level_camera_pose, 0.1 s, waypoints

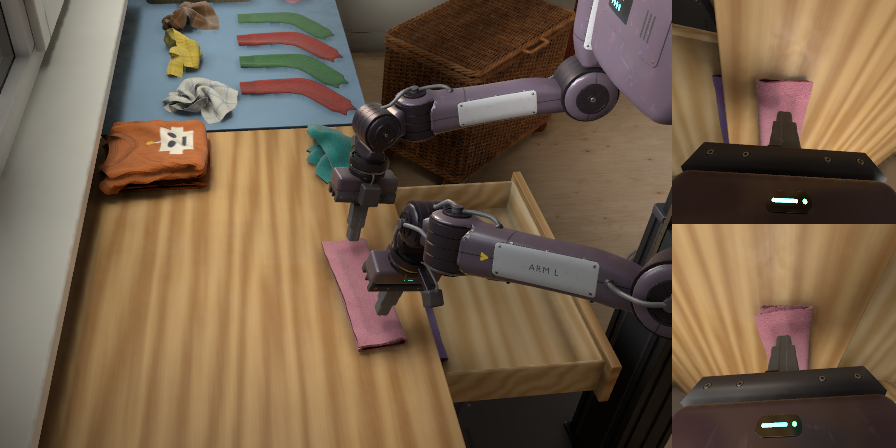R 54 895 1026, -15 96 -22, 95 20 23, 0. L 99 896 846, -24 96 12, -95 -21 -23, 0. Base. Camera 1717, 2 65 76, 100 -3 0
R514724507485596478595520523000 L525724461476596512405479477000 B500500500

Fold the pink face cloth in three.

R514724507486597479595519523000 L525724462477597512405480477000
